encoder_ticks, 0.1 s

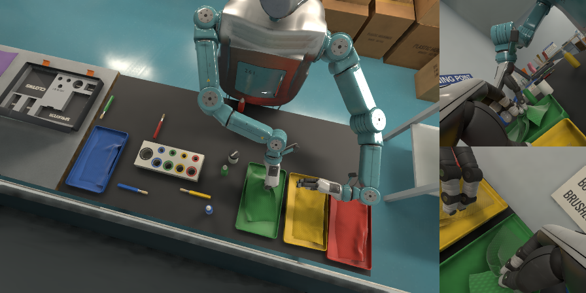R joints 79 -11 -89 67 35 -76 76, 530 140 64, 0 0 -100, 99 13 0, 0, tips 15 38 126, 20 50 126, 5 49 127. L joints 57 45 -52 47 140 -88 -102, 511 283 77, 0 -62 -79, -7 79 -61, 45, tips 15 -17 124, 21 -77 126, 4 -77 125. Torso joints 284. Base. Camera 805 -18 1003, -38 -8 -92, -24 97 2
2943,1922,1031,2809,2441,1185,2918,0,15,38,126,20,50,126,5,49,127,2700,2562,1454,2583,3645,1042,890,45,15,-17,124,21,-77,126,4,-77,125,284,0,0,2048

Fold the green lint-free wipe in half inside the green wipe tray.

2954,1949,1042,2842,2449,1172,2910,0,16,59,118,20,39,121,5,41,123,2700,2562,1454,2583,3644,1042,890,45,15,-17,124,21,-77,125,4,-77,125,284,0,0,2048
